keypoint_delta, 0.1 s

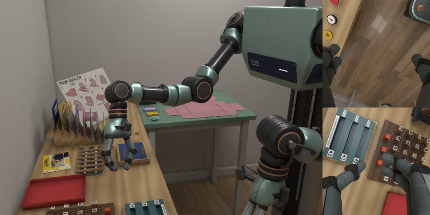R -136 483 831, 3 88 -47, -82 -24 -51, 25, tips 0 -26 146, 12 16 147, -12 16 147. L 218 487 542, -7 100 -3, 79 7 61, 118, tips 0 68 146, 12 -67 147, -12 -67 147. Base. Camera 668, 0 33 94, 100 1 0

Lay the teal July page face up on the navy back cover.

R500500500491497494508503505t500507500i500498500m500498500 L503531509508493504516508508t500500500i500500500m500500500
